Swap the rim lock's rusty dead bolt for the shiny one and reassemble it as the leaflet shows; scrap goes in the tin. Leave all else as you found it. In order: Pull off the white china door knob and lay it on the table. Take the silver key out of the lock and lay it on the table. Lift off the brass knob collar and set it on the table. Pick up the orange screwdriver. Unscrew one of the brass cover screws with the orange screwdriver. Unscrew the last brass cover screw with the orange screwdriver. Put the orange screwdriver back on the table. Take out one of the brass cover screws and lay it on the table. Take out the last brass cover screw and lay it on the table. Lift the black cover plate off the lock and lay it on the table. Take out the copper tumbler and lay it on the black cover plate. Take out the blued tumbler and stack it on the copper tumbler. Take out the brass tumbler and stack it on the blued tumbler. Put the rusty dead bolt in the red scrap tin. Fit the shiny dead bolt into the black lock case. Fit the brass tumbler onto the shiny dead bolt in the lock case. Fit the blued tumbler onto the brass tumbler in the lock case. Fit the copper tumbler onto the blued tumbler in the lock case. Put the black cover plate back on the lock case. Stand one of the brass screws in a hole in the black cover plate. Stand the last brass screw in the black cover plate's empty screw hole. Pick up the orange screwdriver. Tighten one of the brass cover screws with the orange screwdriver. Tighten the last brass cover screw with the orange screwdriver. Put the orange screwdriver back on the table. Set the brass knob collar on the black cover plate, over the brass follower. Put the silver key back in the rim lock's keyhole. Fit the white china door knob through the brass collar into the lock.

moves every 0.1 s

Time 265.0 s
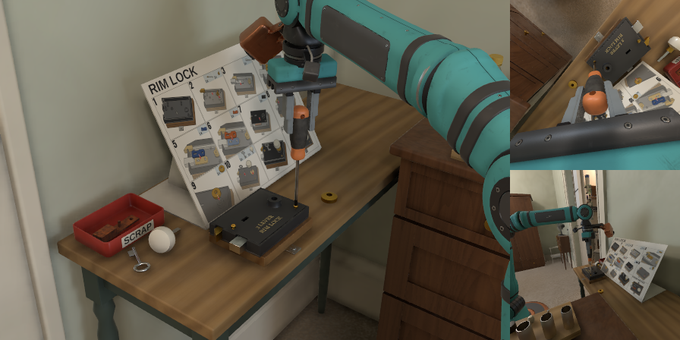C530 R521632511499600500402499478031

R504501498500573499500
R503501497500573500500
R503501497500573500500
R502501496500573500500
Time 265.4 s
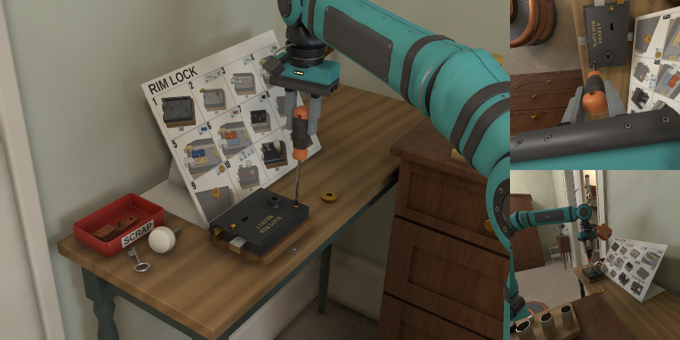C530 R522632510499600500417499556031

R501501496499573500500
R500501496499573500500
R500501496499573500500
R499501496499566500500
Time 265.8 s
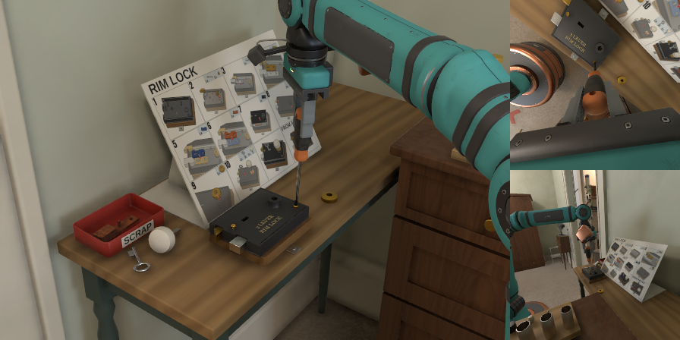C530 R522632509500600500485500599031

R500501497500545500500
R500501498500524500500
hold
hold
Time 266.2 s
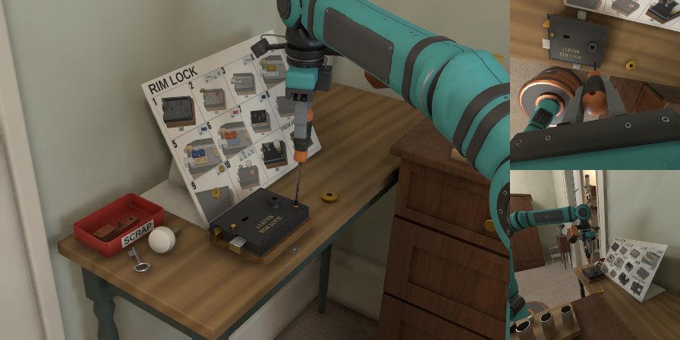C530 R522632508500600500523500597031

hold
R500498498500523501500
R499494498500543501500
R499493498500527501500
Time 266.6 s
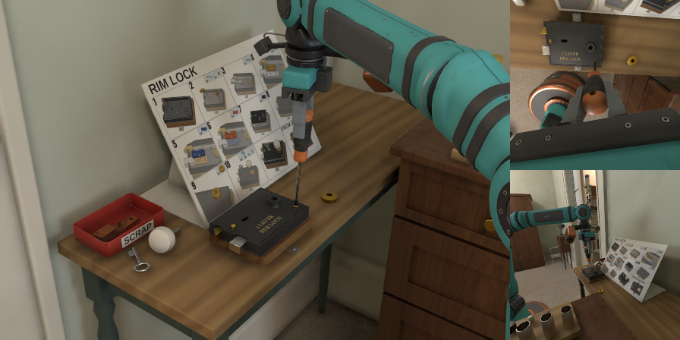C530 R522632508500600500542500591031

R500493499500489500500
R502496500500454500500
R502498502500436500500
R502498503500431500500
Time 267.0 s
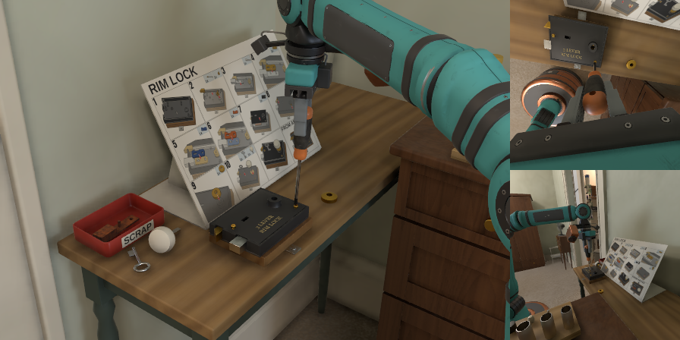C530 R522631509500600500515500599031

R501498502501429500500
R500498502501428500500
R499499502501428501500
R499499502500428501500
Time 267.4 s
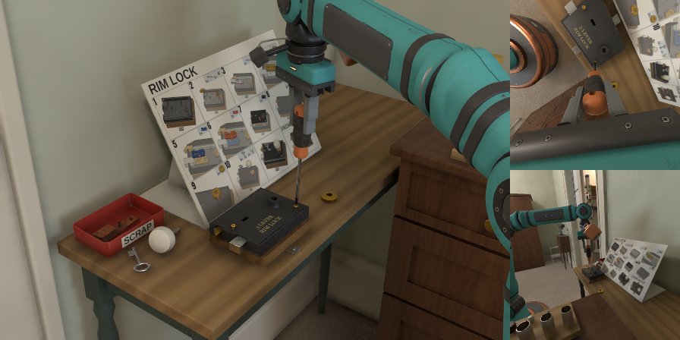C530 R522631510500600500438500579031

R499499502500428501500
R498499501500428500500
R497499500501428500500
R497499500501428501500
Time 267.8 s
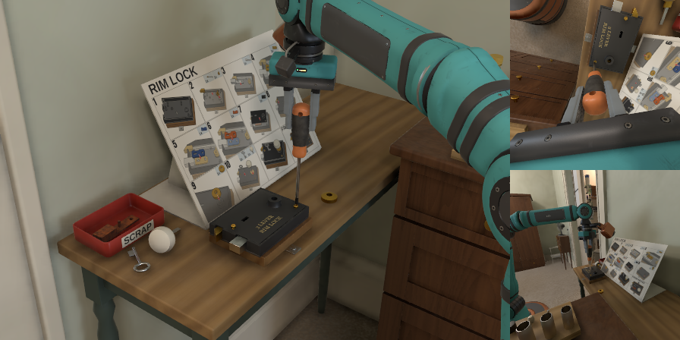C530 R521631510500600500402500519031

R497498499500428501500
R498498499500428501500
R498498498500428500500
R498499497500428500500
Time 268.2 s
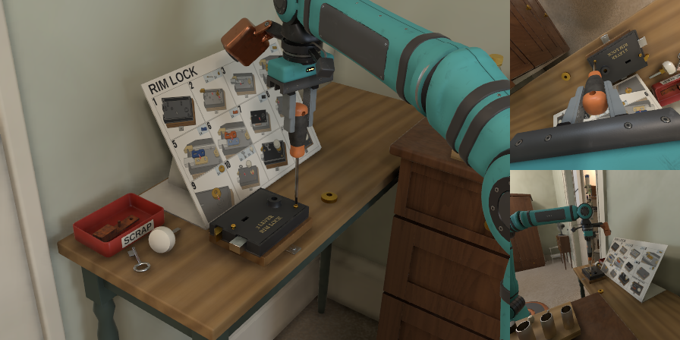C530 R520631510500600500425500434031

R498499497500428500500
R498499496500428500500
R499499496500428500500
R500500496500429500500
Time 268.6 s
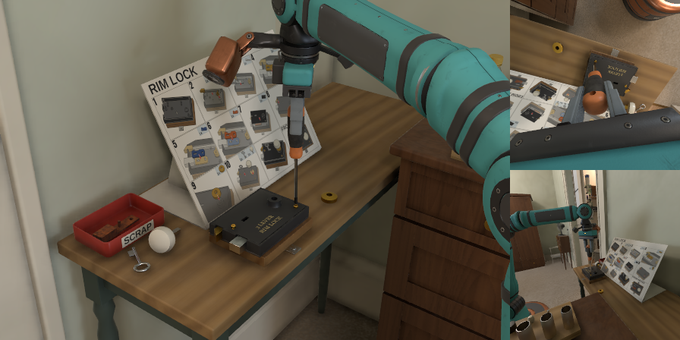C530 R519631510500600501497501400031

R500501496499429500500
R501503496499428500500
R502503496500428499500
R502504496500428499500
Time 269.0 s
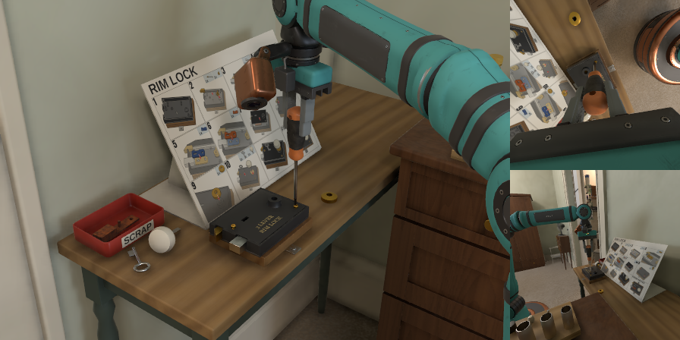C530 R519631509499600501563501422031

R502504497500428499500
R502504498499449499500
R500504499499491500500
R499504500499532500500
